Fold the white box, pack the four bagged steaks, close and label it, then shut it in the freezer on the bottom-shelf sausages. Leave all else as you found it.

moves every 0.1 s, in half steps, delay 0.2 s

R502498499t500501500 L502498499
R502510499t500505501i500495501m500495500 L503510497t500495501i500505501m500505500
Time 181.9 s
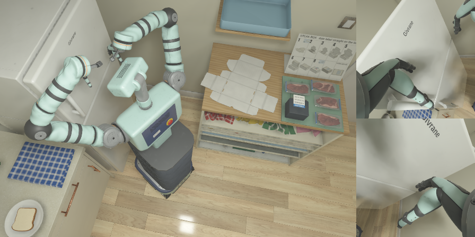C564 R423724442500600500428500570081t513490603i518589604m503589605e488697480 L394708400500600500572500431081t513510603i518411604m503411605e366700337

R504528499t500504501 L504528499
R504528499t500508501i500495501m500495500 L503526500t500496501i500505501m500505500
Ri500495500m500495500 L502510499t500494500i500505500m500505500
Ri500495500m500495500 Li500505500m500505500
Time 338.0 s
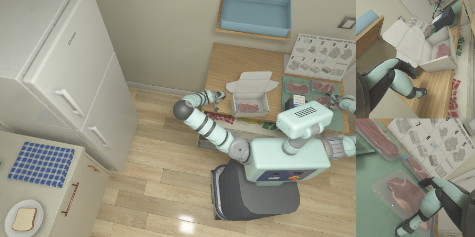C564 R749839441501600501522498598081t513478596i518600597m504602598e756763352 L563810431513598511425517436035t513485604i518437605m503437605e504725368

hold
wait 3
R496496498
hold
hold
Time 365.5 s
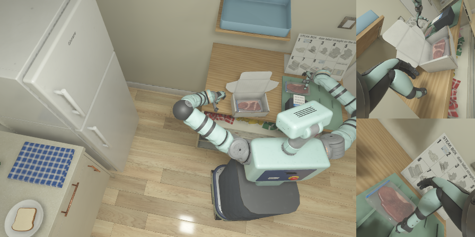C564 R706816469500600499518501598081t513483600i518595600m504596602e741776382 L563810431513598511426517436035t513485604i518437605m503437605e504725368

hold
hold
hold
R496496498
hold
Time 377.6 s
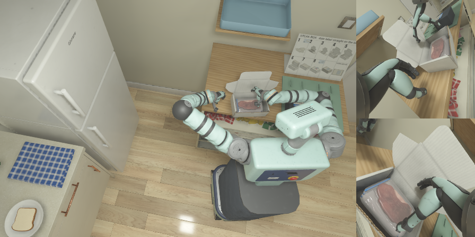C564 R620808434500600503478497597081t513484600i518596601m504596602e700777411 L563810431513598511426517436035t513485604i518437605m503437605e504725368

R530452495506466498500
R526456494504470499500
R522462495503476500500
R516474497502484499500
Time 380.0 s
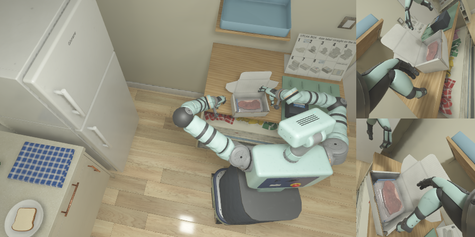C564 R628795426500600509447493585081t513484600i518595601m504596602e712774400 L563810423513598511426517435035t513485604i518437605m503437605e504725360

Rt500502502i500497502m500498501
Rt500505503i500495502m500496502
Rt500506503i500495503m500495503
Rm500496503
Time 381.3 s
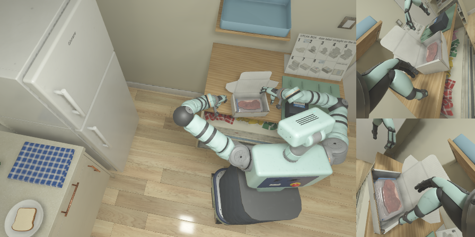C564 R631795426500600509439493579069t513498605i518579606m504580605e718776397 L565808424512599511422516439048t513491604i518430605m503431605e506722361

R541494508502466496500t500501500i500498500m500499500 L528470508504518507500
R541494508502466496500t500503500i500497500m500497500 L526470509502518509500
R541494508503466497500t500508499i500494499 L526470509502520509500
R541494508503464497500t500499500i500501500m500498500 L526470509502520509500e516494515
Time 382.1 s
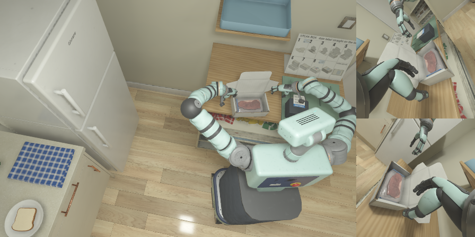C564 R649793431500599513407495536052t513507605i518571606m504571605e731779387 L576796429502599513406507465049t513492604i518430605m503430605e513718367

R505496530505466493500 L516488531504530507500e517520538
R494498539505466493500 L513494537505532506500
R488498542505466493500 L511496541505532506500
R487496540505468493500 L509496542505532506500
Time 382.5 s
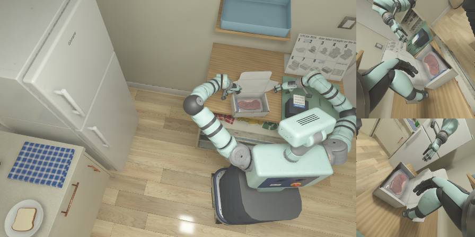C564 R652793436500599516401498511051t513508605i518571605m504571605e726780390 L580793435499599515401501485049t513492604i518430605m503430605e517722375

R490494537506468495500 L510496539507532505500
R490494537508468494500 L511496538507532505500
R489496536505468493500 L513496537505534506500
R487498532502468493500 L514498532500534506500
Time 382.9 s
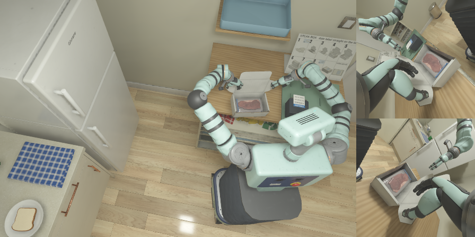C564 R649793446499598519401502485051t513508605i518571605m504571605e717777397 L581793445499598519401497510049t513492604i518430605m503430605e523727384

R486500527499468493500 L515502527497532505500
R485504523495468494500 L515504524497532505500
R484508519495470494500 L514508520497530505500
R489524509496478495500 L511524509497522505500
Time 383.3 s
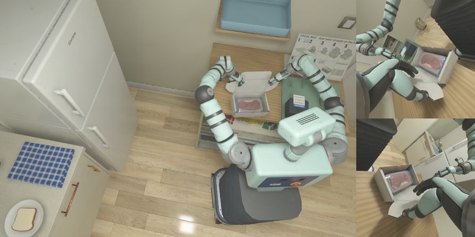C564 R646793454499598518408507460051t513508605i518571605m504571605e705773403 L584793452500598518407493535049t513492604i518430605m503430605e534732393

R494536502497486497500 L508538501497512503500
R497538497 L506538498498506501500
R499532496499496498500 L502532496498504501500
R499516496 L500516497
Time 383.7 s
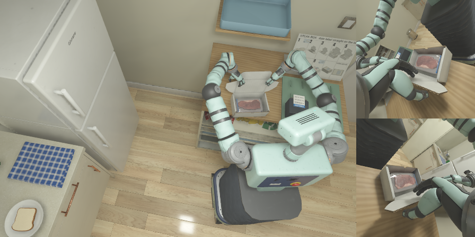C564 R644800456499599515416507447051t513508605i518571605m504571605e698774404 L587800455500599515413493549049t513492604i518430605m503430605e540738397

hold
hold
hold
hold
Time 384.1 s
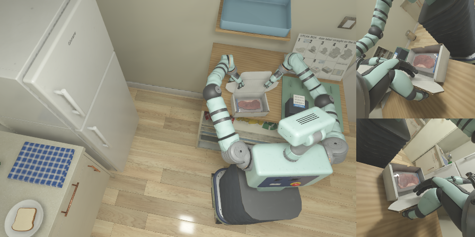C564 R644803456500599514417508445051t513508605i518571605m504571605e698775404 L587803455500599515414492550049t513492604i518430605m503430605e540739398

hold
R500498497 L500498494
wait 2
Lt500498500i500501500
R502496496t500504500i500495500m500495500 L499496496t500493500i500505500m500505500
R505496496501502502500 L496496495
R506498498t500504500i500495500m500495500 L495496497500498500500i500505500
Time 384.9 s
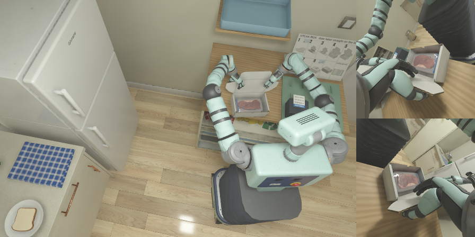C564 R644804456500599514417508445051t513508605i518571605m504571605e698775404 L587803454500599515414492550049t513491604i518430605m503430605e540739398

R507498496500502500500t500504500i500495500m500495500 L493496495t500500501i500505500m500505500
R509496495500504500500t500504500i500495500m500495500 L493498495500498500500t500502500i500505500m500505500
R507496496t500504500i500495500m500495500 L492498496500496500500i500505500
R506498495500502500500t500504500i500495500m500495500 L493496495i500505500m500504500
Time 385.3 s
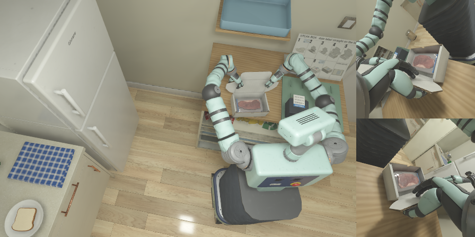C564 R645804456500599514416507447040t513512605i518564605m504565605e700776404 L585803454500599515413492549038t512486605i518436605m503436605e538739397

R506498495500504500500t500505500i500495500m500495500 L495496494502496499500i500505500m500504500
R502496493501506502500t500499500i500495500m499500500 L499496493502494499500i500505500m500505500
R499496490503508503500i500495500m500501500 L502496490502492499500i500505500m500505500
R500496487504510502500i500494500 L502496487503490497500i500505500m500499500
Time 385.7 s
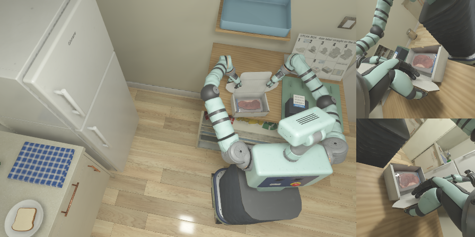C564 R646804455500599515414507449030t512517605i518558605m504560606e702777403 L584803454500599515412493546034t512488604i518442605m504441605e536738396

R500496487503512500500i500494500 L502496487503490497500i500505500
R497496487501510502500i500494500 L502496487502490499500i500505500m500498500
R495496488503510503500i500494500 L505498488503488497500i500505500
R494498487505516503500i500494500 L507498486506484498500i500505500
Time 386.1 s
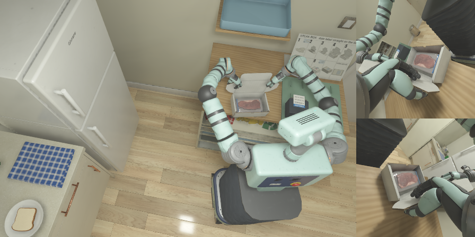C564 R646803453500599517410507456030t512514605i518552606m504562606e706779401 L585803452500599517409493540032t512489604i518448605m504441605e533736394

R491498484507522505500i500494500e517526486 L509498482507478496500i500505500
R490498479508526506500t501503500m500499500 L512498480509474495500i500505500
R486498478509530508500t501512498i499495497m500496498 L515498477510470494500i500505500
R483500477513532510500t502520496i499491495m500493498 L517498477513468491500t502487499i499506497m500504499
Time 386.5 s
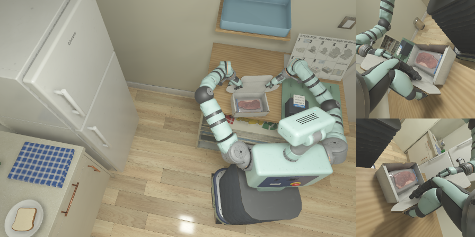C564 R644804451500598521405506469028t512513605i518545606m504562606e710783398 L586803449499598521404494526030t512489604i518454606m504440605e527733390

R483500480515532511500t503526493i499489493m500492497 L517498480515468490500t503475496i499512494m500507498
R482500481515532511500t504523493i499490494 L519500482515468490500t503470493i499513492m500509497
R480502483515530511500t504521493i499493496m500495499 L520502483515470490500t504473491i499510493
R479498491506530510500t504519493m500497499 L521498490507470489500t504480493i500505497
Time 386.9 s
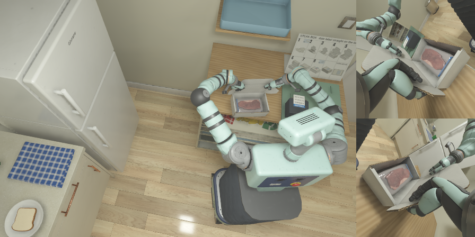C564 R641804447499595531400501494007t511526603i517536601m504554603e716790393 L590804446499595531400499501012t511480604i517464602m504446604e524728385

R479496497498530510500t504522492i498490497m500494499 L521496498498470488500t504478492i499510496m500506499
R482502494502522509500t504523491i497489496m500494499 L520498496504478492500i499512495
R487506488514512507500i497487494m500494499e496534485 L514504488515488496500t503478492i499515493m500506499
R492512481527506504500t504525490i497485491 L510510478526494499500t503475490i498516491m500503500
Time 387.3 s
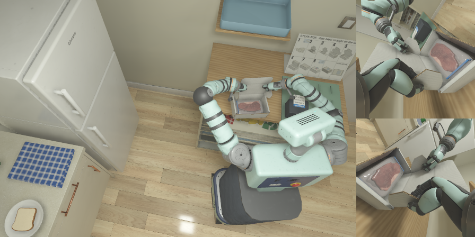C564 R637804446500594535402494517003t512527603i518536602m504549602e716793392 L594804445499594535402507479003t512474603i516464602m504452602e530720384

R495518475534502500500i498484491 L508516475534498500500m500501501e539476503
R499522474536500499500 L505520475537500500500m500499501e522498510
R498524476537498500500 L503524476535500501500t504473489e511516517
R499526480536498499500 L502526477537502503500e501532523
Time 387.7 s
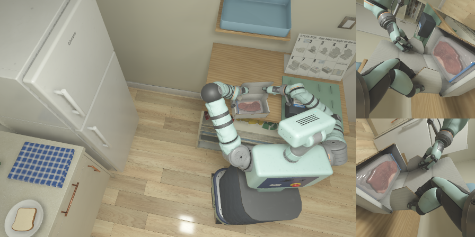C564 R636806441499585553403487519001t512527603i517536603m504544601e718803384 L595806440499585553404514477002t512476604i517466602m504457602e536715384

R500528482533498498500 L500526482535504504500e487544524
R503524485529492491500 L498522486529508509500e483544520
R505520488525486484500 L494520487524514516500e482534513
R506516492519484482500 L492516491520516517500t504474490m500502499e487528509
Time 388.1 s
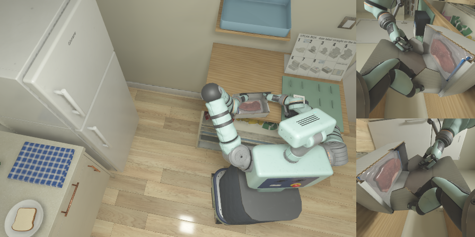C564 R636810437498568573402483514001t511526603i517535603m504544601e720813374 L595810436498568573403517482002t511476603i517466602m504455602e534722388

R505512493513486484500 L496510495514512517500e485520504
R503506497507492489500 L499506498508508512500e491510502
hold
Rt504524490i498483490
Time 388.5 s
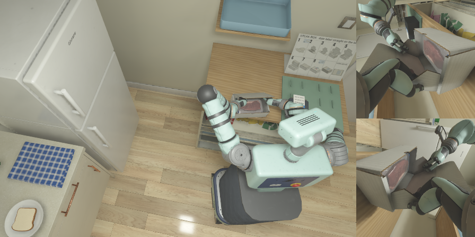C564 R638812435498558582400493502000t511527603i517536603m504544601e724812372 L593812434498558582401507492001t511475603i517466603m504457602e531726389

hold
Rt503518493i498487492
Rt501507498i499496498 Lt504477491i497516490
Rt500499500i500501500m500501500
Rt500499500m500502500
Rt500499500i500502501m500503500
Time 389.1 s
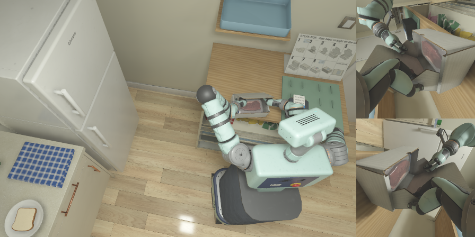C564 R638812435498558582400494502002t511526603i517537603m504544601e724812372 L593812434498557582400506493000t511474603i517465603m504457601e531726389

Rt500498500i500502501m500503501
Rt501495500i500508501m500507501
Rt502489500i500517501m500514503 Lt505477491i497517489
Rt502491501i501521501m500514503
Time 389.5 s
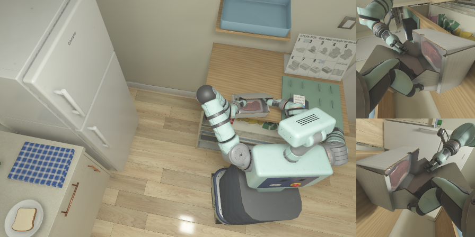C564 R638813435498558582400494502007t511524604i517539604m504547602e723812372 L593812434498557582400506493000t511474603i517465603m504457601e531726388

R502498499t501496501m500509503
Ri501510500
Rt500502500
Rm499500500
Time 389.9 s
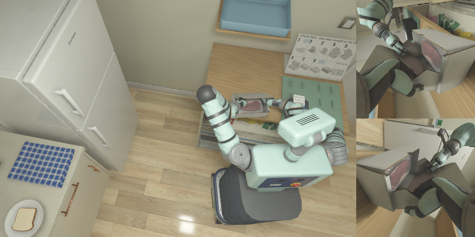C564 R638813435498558582400494502032t513515604i517559606m504561605e724812372 L593812434498557582400506493000t511474603i517465603m504457601e531726389

hold
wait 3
R499496496
R499492490500502503500
R502480475497502505500
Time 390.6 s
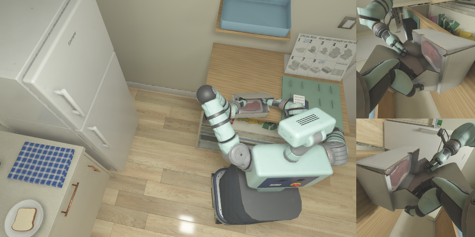C564 R638813435498558582400494502032t513517604i518562605m503561605e724812372 L593812434498557582400506493000t511474603i517465603m504457601e531726389

R506468461494502505500 Li497518488
R519466463490502503500
R535470473483500501500
R556474492476496497500
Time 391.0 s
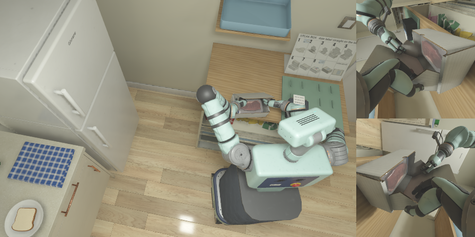C564 R639808429498561580400491503032t513517604i518562605m503561605e726810371 L593812434498557582400506493000t511474603i517465603m504457601e531726389

R570478506471496496500e561422495
R563478512469500503500e548436491
R546476514471504512500
R526478506477506522500
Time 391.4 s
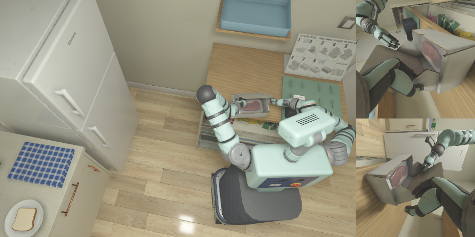C564 R651804428497574567400493503032t513517604i518562605m503561605e738796370 L593812434498557582400506493001t511474603i517466603m504457601e531726389

R510480497486506530500
R503484495489506533500
R503486495490506535500
R502486493490504535500
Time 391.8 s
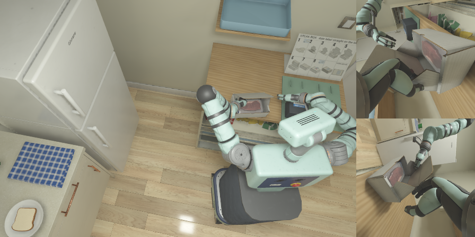C564 R656800428485582555403476509032t513517604i518562605m503561605e742795366 L593812434498557582400506493001t511475603i517466603m504457601e531726389

R501484492490504535500
R500486494490504535500e494536474
R500488494489504533500e489538475
R500486494489506533500 Lt505477491i497519487
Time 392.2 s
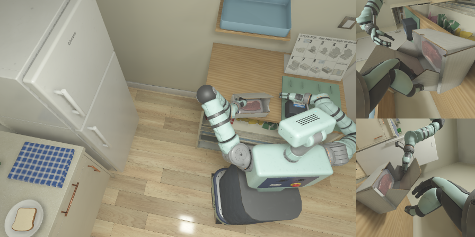C564 R656797427465580548413453516032t513517604i518562605m503561605e742801359 L593812434498557582400506493001t511475603i517466603m504457601e531726389

R502486493490506535500
R501488492490504535500
R501486492490504535500
R499486493489504536500
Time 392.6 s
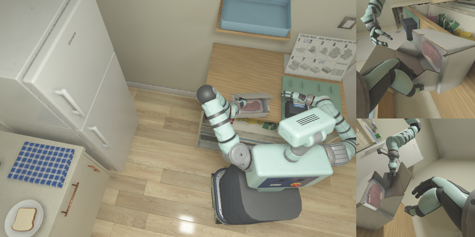C564 R656794426446573543429433524032t513517604i518562605m503561605e740808353 L593812434498557582400506493001t511475603i517466603m504457601e531726389

R499488493487504534500
R499488493489506533500
R501488492492506533500
R499488490492504533500
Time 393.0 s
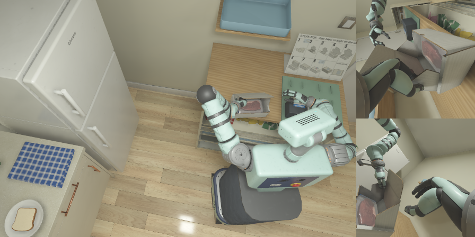C564 R655791424430560538450420533032t513517604i518562605m503561605e736816347 L593812434498557582400506493001t511475603i517466603m504457601e531726389

R498488491490504535500
R499488493489504536500
R498486491487504534500
R495486491490506532500
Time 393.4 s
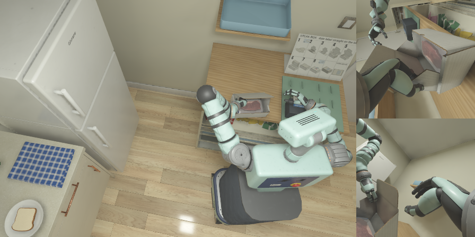C564 R655788422418543537474413542032t513517604i518562605m503561605e729824341 L593812434498557582400506493001t511475603i517466603m504457601e531726389

R487488490493506529500
R456488488500512516500e465524496
R423486484508518501500e434538506
R402482481515522493500e364562500
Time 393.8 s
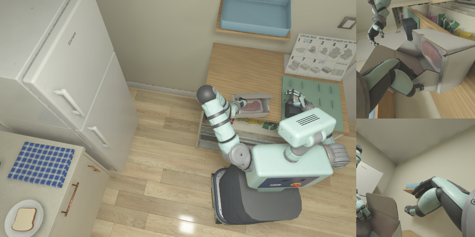C564 R652785421412526539496413549032t513517604i518562605m503561605e722829337 L593812434498557582400506493001t511475603i517466602m504457601e531726389

R394484483514524488500e323558490
R392488487510528487500e328534483
R397492490507530486500e349514476 Lt505478492i497520486
R414494492504528489500e379500474
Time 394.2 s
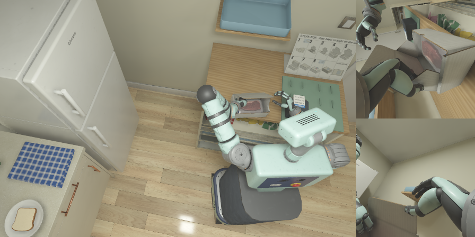C564 R631783418421526556499409540032t513517604i518562605m503561605e688840335 L593812434498557582400506493001t511475603i517466602m504457601e531726389

R431494493502522490500e414492479
R462496495502510493500e456492488
Re487498498
hold
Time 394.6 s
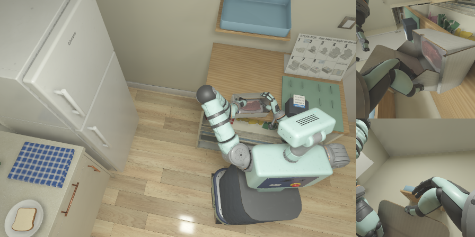C564 R613782416435529570500407538032t513517604i518562605m503561605e668839330 L593812434498557582400506493001t512475603i517466603m504457601e531726389

hold
hold
R500498497
Re520502512
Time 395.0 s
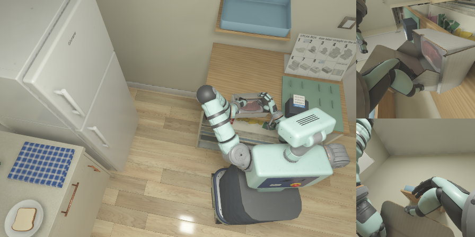C564 R613782416435529570499407537032t513517604i518562605m503561605e668840330 L593812434498557582400506493001t512475604i517466602m504457601e531726389

Re551506535
Re574504553
Re579496562
Re578488565
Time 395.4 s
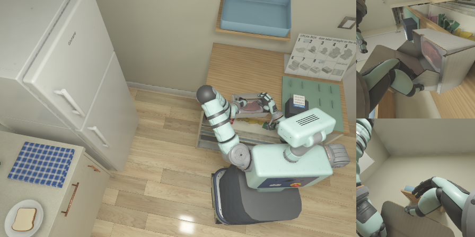C564 R613782416435530570499407538032t513517604i518562605m503561605e677840337 L593812434498557582400506493001t512475604i517466602m504457601e531726389

Re579478572
Re580468579
Re580454585 Li497521485
Re576440590
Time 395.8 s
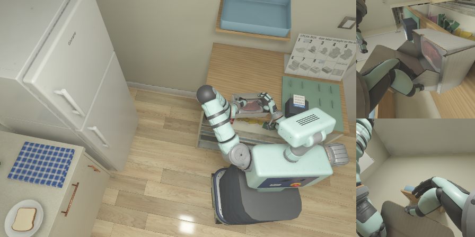C564 R613782416436529571498407537032t513517604i518562605m503561605e695836352 L593812434498557582400506493001t512475604i517466602m504457601e531726389

R499498498e569426594
Re559414594
Re548404593
Re535396588
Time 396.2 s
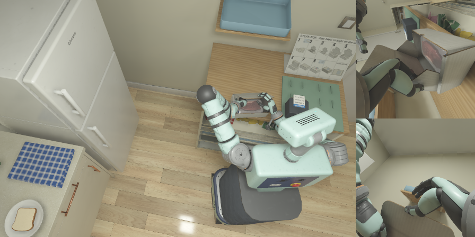C564 R613782416435529571499407537032t513517604i518562605m503561605e710821373 L593812434498557582400506493001t512475604i517466602m504457601e531726389

Re521398574
R502496499e508434543
Re502476514
R500498497499500498500
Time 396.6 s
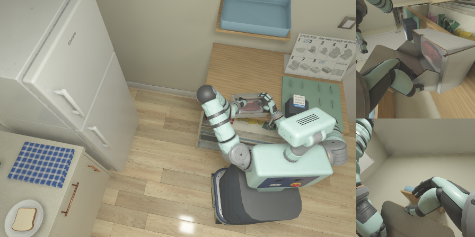C564 R613782416435529571499407537032t513517604i518562605m503561605e715801388 L593812434498557582400506493001t512475604i517466602m504457601e531726389

hold
Rm500499500
R498506504t500502500i500499500
R499516511497500500500t501509499i500494499m500497499
R501526517496500501500t500502500i500497500m500498500
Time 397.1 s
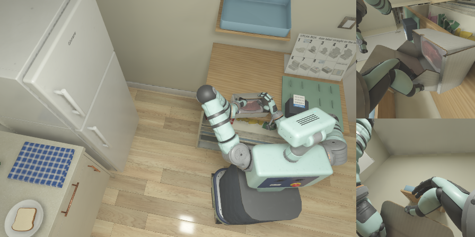C564 R613782416436530571499407537032t513517604i518562605m503561605e715801388 L593812434498557582400506493001t512475604i517466602m504457601e531726389

R501534523496500501500t500507499i500496499m500497499
R499534524497500500500t501513497i499492498m501494499e503500497
R499530524t500498500i500501500m500500501e501496502
R500524521502500499500
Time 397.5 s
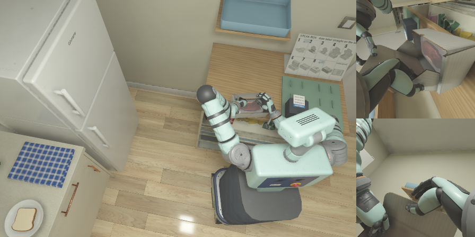C564 R613789421435531570499408540023t513523604i518557605m503558605e716802386 L593812434498557582400506493001t512475604i517466602m504457601e531726389

R500520516m500503501
R499510508i500502501
R500502503
hold
